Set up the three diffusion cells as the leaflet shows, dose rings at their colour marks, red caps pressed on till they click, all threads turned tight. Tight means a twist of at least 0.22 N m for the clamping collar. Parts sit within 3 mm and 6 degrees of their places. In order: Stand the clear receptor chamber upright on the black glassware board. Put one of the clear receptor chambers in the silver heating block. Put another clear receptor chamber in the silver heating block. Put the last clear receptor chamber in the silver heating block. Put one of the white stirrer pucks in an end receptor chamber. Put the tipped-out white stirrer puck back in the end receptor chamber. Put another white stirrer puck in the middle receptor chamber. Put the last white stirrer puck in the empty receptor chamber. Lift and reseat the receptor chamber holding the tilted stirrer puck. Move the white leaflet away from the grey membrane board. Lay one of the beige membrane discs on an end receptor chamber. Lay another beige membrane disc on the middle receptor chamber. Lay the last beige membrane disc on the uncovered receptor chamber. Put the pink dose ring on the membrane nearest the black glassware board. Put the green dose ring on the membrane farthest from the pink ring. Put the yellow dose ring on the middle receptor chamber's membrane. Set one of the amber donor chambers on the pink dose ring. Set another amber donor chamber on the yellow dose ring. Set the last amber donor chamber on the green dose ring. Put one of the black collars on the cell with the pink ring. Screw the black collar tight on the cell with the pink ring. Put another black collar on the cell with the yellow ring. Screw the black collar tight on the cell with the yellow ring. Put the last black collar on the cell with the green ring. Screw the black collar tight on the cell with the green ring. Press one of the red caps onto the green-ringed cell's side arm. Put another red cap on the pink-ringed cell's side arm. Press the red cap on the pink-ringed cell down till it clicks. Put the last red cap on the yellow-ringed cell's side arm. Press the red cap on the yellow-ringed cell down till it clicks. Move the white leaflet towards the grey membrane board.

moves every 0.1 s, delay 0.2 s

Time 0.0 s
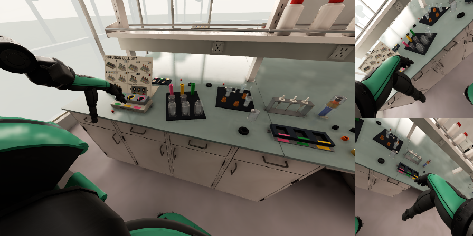C543 R615549271500600501549499587096t515488623i521606624m504606625r487607622l472604602e617528170 L444560329500600499452499412096t515512623i521394624m504394625r487393622l472396602e385516239 E528540

hold
R500503500 L500503501e504490498
R500511501e499506499 L500510502499500500500e508489498
R501520501e499512499 L501521503e508501501
R501526500e498513497 L502528504498500501500e505514505
R501523500e496510495 L502530504498500501500e504518507
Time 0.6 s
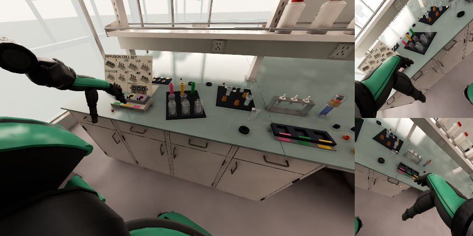C543 R615550271500600500549500587096t515488623i521606624m504606625r487607622l472604602e616527169 L444561329500600498452498412096t515512623i521394624m504394625r487393622l472396602e387510238 E528540

R499519500e495507495 L501526503498500501500e504519506
R499510499e495504496 L501516502e503517503
Re496498497
R500498499
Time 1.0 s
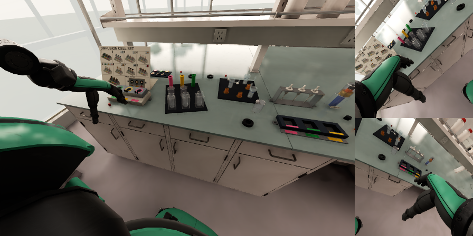C545 R613548268500600500548500588096t515488623i521606624m504606625r487607622l472604602e613521164 L443562327498600495452495412096t515512623i521394624m504394625r487393622l472396602e387508237 E528540

L499499499
hold
hold
L500501501
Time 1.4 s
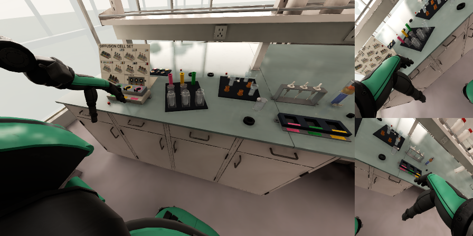C545 R613547268500600501548499588096t515488623i521606624m504606625r487607622l472604602e612519164 L442561327498600496452495412096t515512623i521394624m504394625r487393622l472396602e387508237 E528540

L500503502499502502500
L499507505499504505500
L498513509498507508500
L497521513497510511500
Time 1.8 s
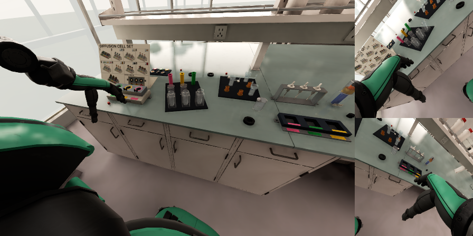C545 R613548268500600501548499588096t515488623i521606624m504606625r487607622l472604602e612519163 L442563328495600495450493414096t515512623i521394624m504394625r487393622l472396602e386507239 E528540

L497528517497513514500
L498535519497516516500
L499542519496519517500
L500551518494521517500
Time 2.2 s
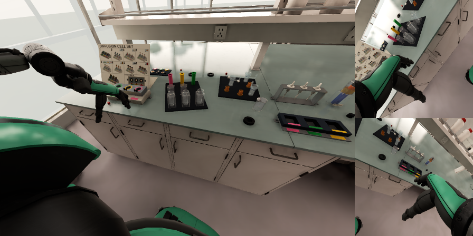C545 R613548268500600501548499588096t515488623i521606624m504606625r487607622l472604602e612519163 L440572333479597493440481422096t515512623i521394624m504394625r487393622l472396602e385506250 E528540

L501559515494522516500e506516557
L502567511493523516500e508524556
L503574504493524515500e510534552
L504578496492523513500e510543544
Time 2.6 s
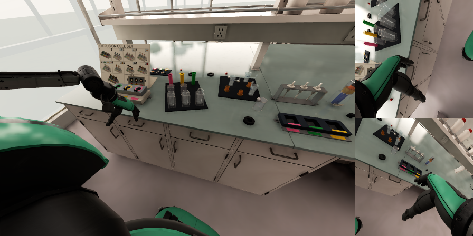C545 R613547268500600501548499588096t515488623i521606624m504606625r487607622l472604602e612519163 L439597341452588496426457449096t515512623i521394624m504394625r487393622l472396602e387512279 E528540

L504580486492522511500e510549534
L503579478492521510500
L503575470492520508500
L502570464492517507500e509551506
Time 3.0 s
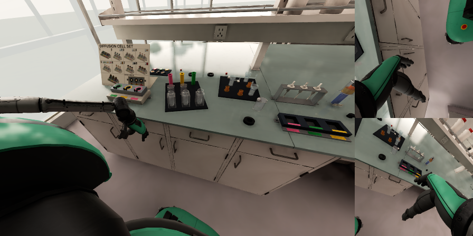C545 R613548268500600501548499588096t515488623i521606624m504606625r487607622l472604602e612520163 L440626338439579502423441476096t515512623i521394624m504394625r487393622l472396602e390527292 E528540

L500561462492515505500e507546498
L499552462493512504500e506540493
L500540467495510503500e505531492
L499531471496507502500e504524492
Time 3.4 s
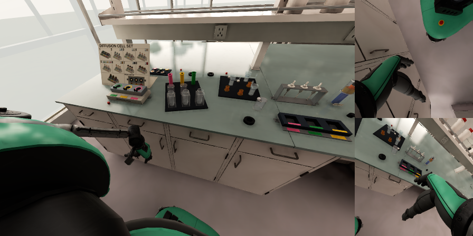C545 R613547268500600501548499588096t515488623i521606624m504606625r487607622l472604602e612519163 L440655322433573508427432504096t515512623i521394624m504394625r487393622l472396602e395551294 E528540

L499520480497505501500e502515494
L500509491
L500503497499501500500
hold
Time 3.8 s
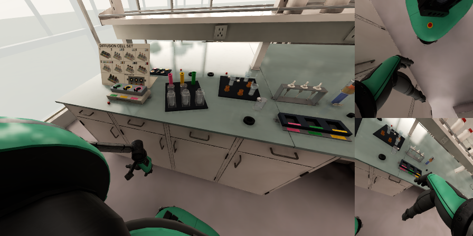C545 R613547268500600501548499588096t515488623i521606624m504606625r487607622l472604602e612519163 L439664313432572510429431513096t515512623i521394624m504394625r487393622l472396602e396558292 E528540

hold
hold
L502501501501499499500
L508505505502498497500
L516512510504496494500
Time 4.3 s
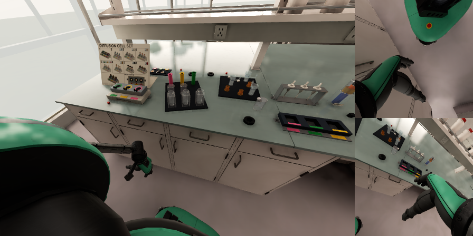C545 R613547268500600501548499588096t515488623i521606624m504606625r487607622l472604602e612519163 L439664313432572510429431513096t515512623i521394624m504394625r487393622l472396602e396558292 E528540

L524518516507494490500e507522491
L530523521510491487500e508528486
L532526523511488484500e511532482
L532530524512485482500e513536478
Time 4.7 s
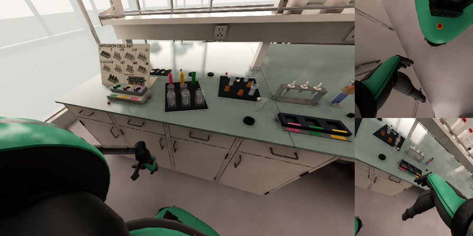C545 R613547268500600501548499588096t515488623i521606624m504606625r487607622l472604602e612520163 L447670318439578511422438503096t515512623i521394624m504394625r487393622l472396602e398564290 E528540

L528532522512482482500e516538472
L521536517511480482500e518538466
L511538511511478483500e521536460
L499542500509477485500e522533454
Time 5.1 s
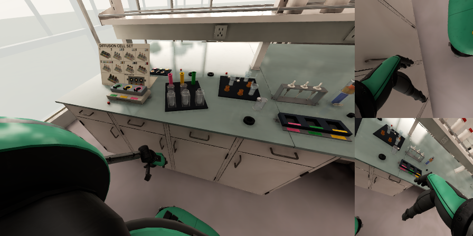C545 R613547268500600501548499588096t515488623i521606624m504606625r487607622l472604602e612519163 L460683328456589512412460475096t515512623i521394624m504394625r487393622l472396602e403578282 E528540

L488544486507476487500e524529451
L479546471505477490500e524523449
L474545457503478492500e525518448
L472543446501480494500e525513450
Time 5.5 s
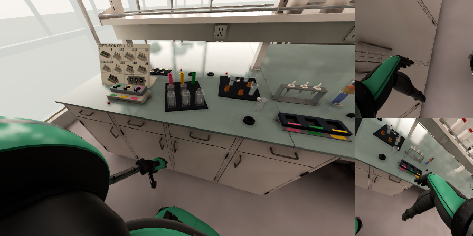C545 R613547268500600501548499588096t515488623i521606624m504606625r487607622l472604602e612519163 L459703325473596509422483440096t515512623i521394624m504394625r487393622l472396602e415594260 E528540

L473538439499482496500e524508455
L477532437498484497500
L483525441497487498500
L488518451497491499500
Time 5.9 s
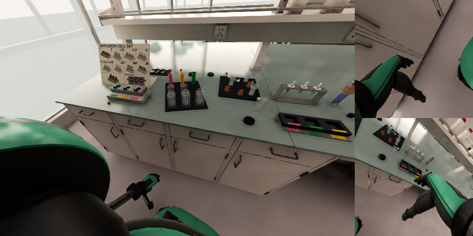C545 R613547268500600501548499588096t515488623i521606624m504606625r487607622l472604602e612519163 L448718301479598502439488422096t515512623i521394624m504394625r487393622l472396602e424598242 E528540

L492510467498494500500
L496505483
L499502495
L500500499
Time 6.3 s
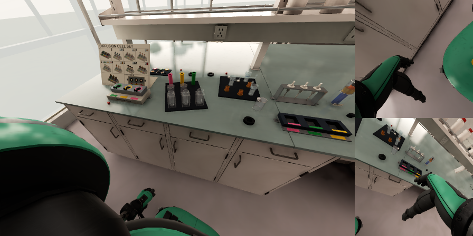C545 R613547268500600501548499588096t515488623i521606624m504606625r487607622l472604602e612519163 L444724287480598497447486416096t515512623i521394624m504394625r487393622l472396602e428598235 E528540

hold
hold
E494499
E474495
E443488
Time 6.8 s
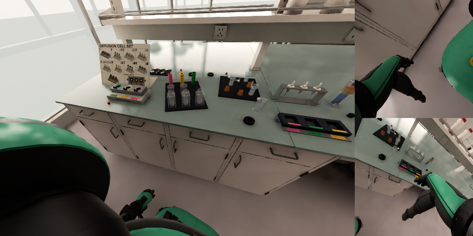C545 R613547268500600501548499588096t515488623i521606624m504606625r487607622l472604602e612519163 L444724286480598497447486416096t515512623i521394624m504394625r487393622l472396602e429598234 E528540

E407481
E378475
E359471
E354470
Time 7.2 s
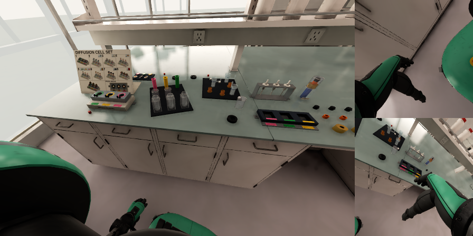C543 R601548292500600501526499597096t515488623i521606624m504606625r487607622l472604602e624520191 L432724270481598492468486406096t515512623i521394624m504394625r487393622l472396602e430598216 E514537

E363472
E385477
E419484
hold
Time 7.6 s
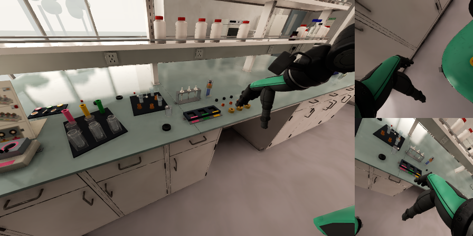C536 R549551335500600501468499595096t515488623i521606624m504606625r487607622l472604602e625523263 L421727222489598483526486404096t515512623i521394624m504394625r487393622l472396602e449601176 E480530

hold
hold
hold
hold
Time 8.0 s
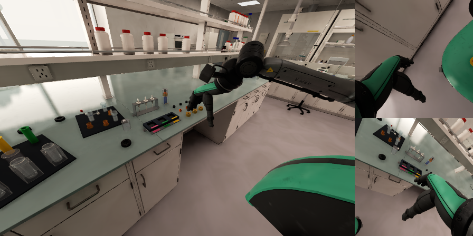C533 R525552341500600501449499586096t515488623i521606624m504606625r487607622l472604602e615524288 L424728205493598481545486412096t515512623i521394624m504394625r487393622l472396602e461602166 E468528

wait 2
R499500500499500501500
R496503497497501503500
R489509492492502507500
R480515486486503513500
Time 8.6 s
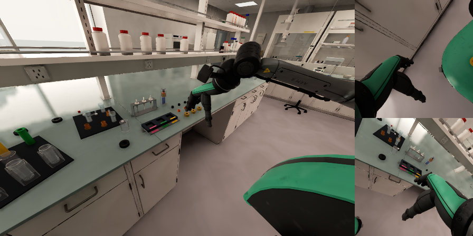C533 R524552342499600500448499586096t515488623i521606624m504606625r487607622l472604602e614524288 L424728205493598481546486412096t515512623i521394624m504394625r487393622l472396602e461602165 E468528

R472519480479505519500
R466520475472508523500e500507503
R462518471465512527500e499510504
R460513470459517529500e500511503
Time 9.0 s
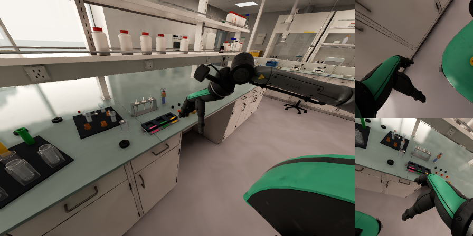C533 R516557336482597482452507587096t515488623i521606624m504606625r487607622l472604602e614524289 L424728205493598481546486412096t515512623i521394624m504394625r487393622l472396602e461602165 E468528

R460507473453522530500e499509503
R463503480448526529500e498510504
R468501491444530527500e498510504
R475503502442532523500e499511504
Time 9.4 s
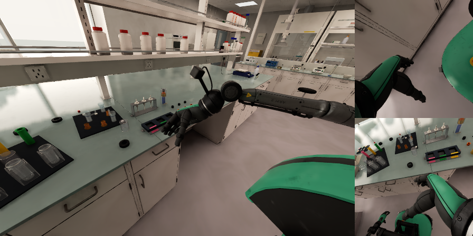C533 R496561321435551444464544582096t515488623i521606624m504606625r487607622l472604602e614530291 L424728205493598481546486412096t515512623i521394624m504394625r487393622l472396602e461602165 E468528

R482509512441534520500e500510503
R490516520443534516500e499509503
R497525523447533512500e499507503
R504530523453531508500e499507502
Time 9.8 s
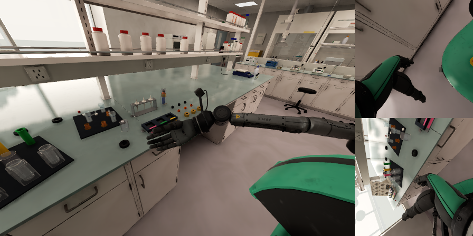C533 R486561323408490462471583548096t515488623i521606624m504606625r487607622l472604602e613533292 L424728205493598481546486412096t515512623i521394624m504394625r487393622l472396602e461602165 E468528

R508533519459527506500
R509531515467522504500
R509526510476517502500
R507518505485511500500
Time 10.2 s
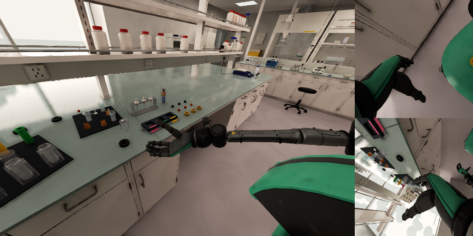C533 R488572335409469526466594493096t515488623i521606624m504606625r487607622l472604602e613536293 L424727204493598481546486412096t515512623i521394624m504394625r487393622l472396602e462601164 E468528

R504509502493506500500
hold
hold
hold
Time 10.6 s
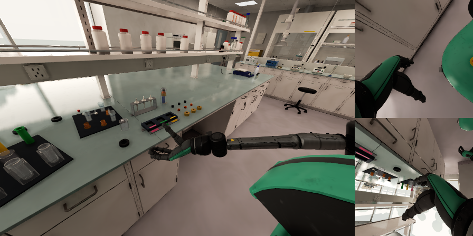C533 R490579338414474544463591480096t515488623i521606624m504606625r487607622l472604602e613536293 L424727204493598481546486412096t515512623i521394624m504394625r487393622l472396602e462601164 E468528

R499499501499500500500
R497497504497503502500
R493494509493507504500
R489490516488512508500
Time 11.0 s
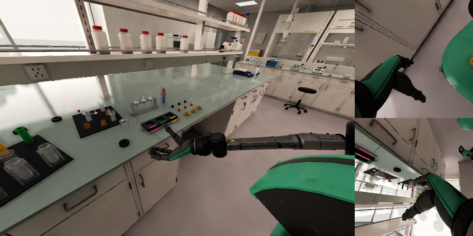C533 R490578338414474545462590480096t515488623i521606624m504606625r487607622l472604602e612536294 L424727204493598481546486412096t515512623i521394624m504394625r487393622l472396602e462601164 E468528

R486487521482517511500
R483484525476521514500
R482484525470525518500
R482486524465528522500
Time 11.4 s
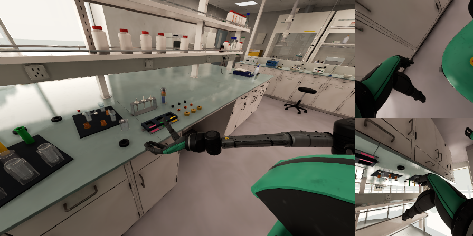C533 R486574346428475565447580471096t515488623i521606624m504606625r487607622l472604602e608540300 L424727204493598481546486412096t515512623i521394624m504394625r487393622l472396602e462601164 E468528

R484490519460531525500e474521522
R487495514455533527500e472525520
R490501506451534528500e470528517
R492506498450535528500e469531515
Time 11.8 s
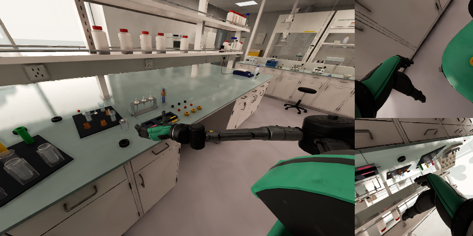C533 R480571357466501594413539469096t515488623i521606624m504606625r487607622l472604602e597548310 L424728205493598481546486412096t515512623i521394624m504394625r487393622l472396602e461602165 E468528

R496510490449536527500e470533510
R499513482450535525500e471533506
R501512476452534522500e473532502
R503512473455532518500e474531499
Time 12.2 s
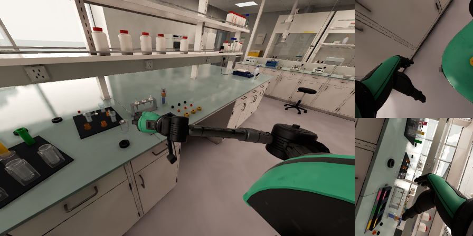C533 R479576355501561580401490509096t515488623i521606624m504606625r487607622l472604602e585561314 L424728205493598481546486412096t515512623i521394624m504394625r487393622l472396602e461602165 E468528

R505509472460529513500e477528496
R506508474465525509500e480524495
R506505477471520506500e484520494
R505504482478515504500e488515495
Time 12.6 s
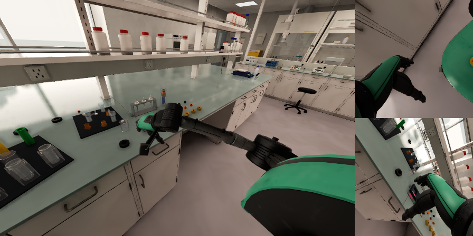C533 R480582344505594534417485553096t515488623i521606624m504606625r487607622l472604602e578570314 L424728205493598481546486412096t515512623i521394624m504394625r487393622l472396602e461602165 E468528

R504502488486510502500e492510497
R503501494493506500500
hold
R500499500500500500500
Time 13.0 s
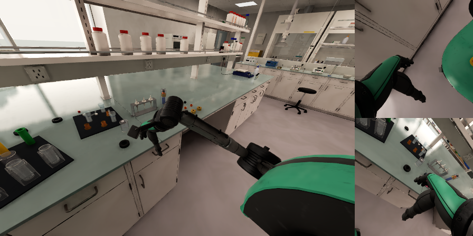C533 R482584334502600500433501574096t515488623i521606624m504606625r487607622l472604602e572577312 L424728205493598481546486412096t515512623i521394624m504394625r487393622l472396602e461602165 E468528

hold
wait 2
Ri501500500r500493501l500499501
Ri502500500m501500500r500467498l502482507
Rm502500500r502439474l505451500
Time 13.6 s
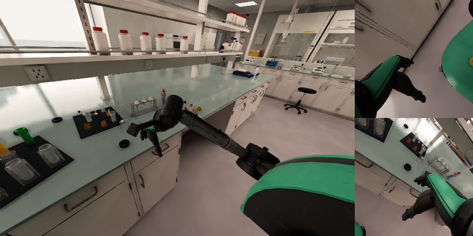C533 R482584334502600499434502575096t515488623i521606624m504606625r487607622l472604602e572577312 L424728205493598481546486412096t515512623i521394624m504394625r487393622l472396602e461602165 E468528

Ri502500500r502447453l507439474
Rr504473453l505459452
Rl503486463
Rr500499492l500500482
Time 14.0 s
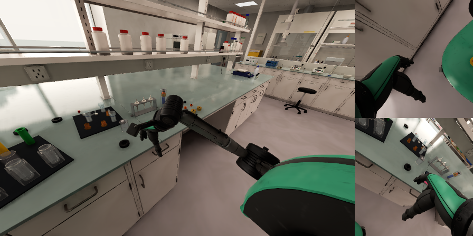C533 R482584334502600499434502575096t515488623i524605624m506606625r490542585l478543589e572577312 L424728205493598481546486412096t515512623i521394624m504394625r487393622l472396602e461602165 E468528

Rr500500498
R503498503t500505501i500492501m500495500r500501496l500501497
R510496510500501500500t500510501i500486501m500489500
R519496519t500511501i500487500m500488500r500500498
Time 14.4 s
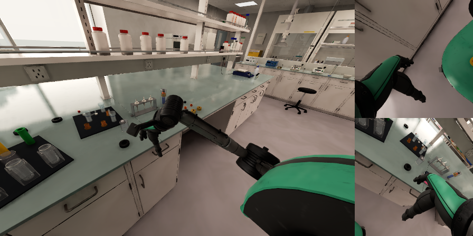C533 R482584334502600499434502575096t515488623i524605625m506606625r490540569l478538561e572576312 L424728205493598481546486412096t515512623i521394624m504394625r487393622l472396602e461602165 E468528

R527501528500501500500t500513500i500489500m500488500 L500500500
R532506533500501500500t500512500i500495500m500488500
R534510535t500506500i500494500m500490500
R534511535500502501500t500506500i500495500m500495500
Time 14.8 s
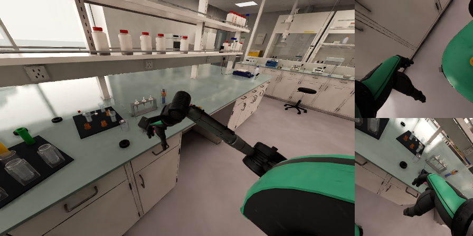C533 R491584343502600499435502576071t515503624i524588625m506591625r490540566l478539560e582573309 L424728205493598481546486412096t515512623i521394624m504394625r487393622l472396602e461602165 E468528

R534511535i500498500m500499500
R534509535t500513499i499495500m500495499r500500498l501500498
R534507536501502500500t499500500i500499500m501500500r500500499l501500500
R530505533t500498500m501500500r500500501
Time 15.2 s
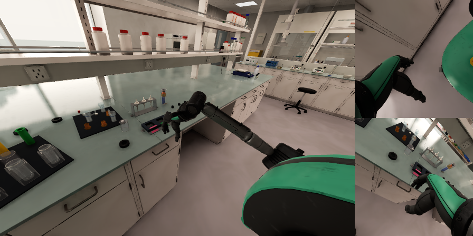C533 R505588357501600499436502577057t515511624i524583625m506584625r490540566l478539559e593569304 L424728205493598481546486412096t515512623i521394624m504394625r487393622l472396602e461602165 E468528

R524502526500502500500r500500501l500500501
R516499517500502500500i500501500
hold
hold
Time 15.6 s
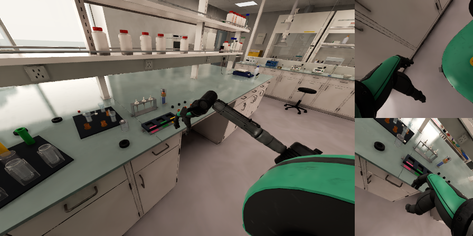C533 R516590368501600499437501578055t515512624i524582625m507583625r490540566l479539559e596566303 L424728205493598481546486412096t515512623i521394624m504394625r487393622l472396602e461602165 E468528

R500500500
R500500500
B501500504
B505500516
